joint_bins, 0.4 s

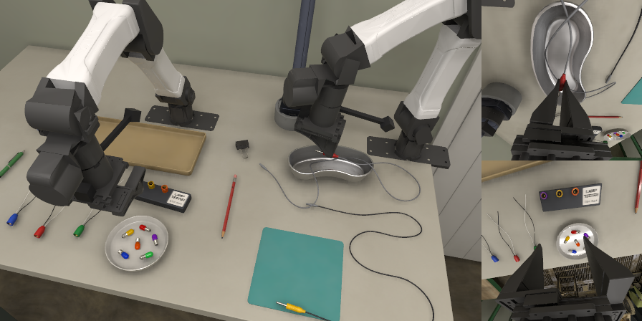R joints 0 30 69 86 89 1, 398 -295 116, -8 2 -100, 1 100 2, 75. L joints 65 -6 123 58 87 -34, 168 106 63, -2 -10 -99, 99 -15 0, 9. Camera 807 43 705, -66 -16 -74, -22 98 -1

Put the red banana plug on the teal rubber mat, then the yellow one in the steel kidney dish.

128 128 128 128 128 128 255 128 125 114 147 128 128 0
